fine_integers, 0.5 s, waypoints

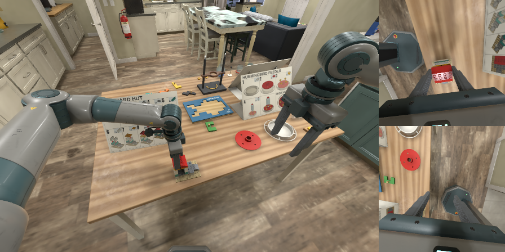R 435 -300 348, 0 0 -100, -97 -26 0, 78. L 507 62 126, 0 1 -100, 97 25 0, 63. Base. Head 0 45. Camera 137 -1 714, 71 0 -71, 0 -100 0
43538,-30000,34768,24942,-19091,47,7784,50675,6209,12612,-19184,-24796,-22,6282,0,0,0,10,7814

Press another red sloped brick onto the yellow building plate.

43526,-30008,34777,24948,-19075,52,7784,50688,6031,11715,-19192,-24813,-30,5286,11,-13,0,13,7815
